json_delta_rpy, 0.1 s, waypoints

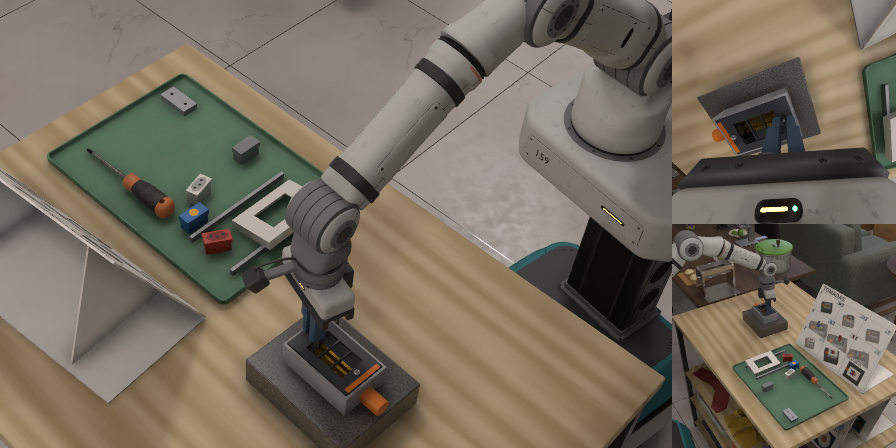R 711 49 107, 0 0 -100, -14 -99 0, 8. Camera 1292 722 1320, -44 -49 -75, -79 61 6

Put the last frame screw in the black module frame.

{"arm": {"position": {"x": 0.4, "y": 0.5, "z": -3.9}, "rotation": {"roll": -0.1, "pitch": 0.0, "yaw": -3.5}, "grip": 0.00}}
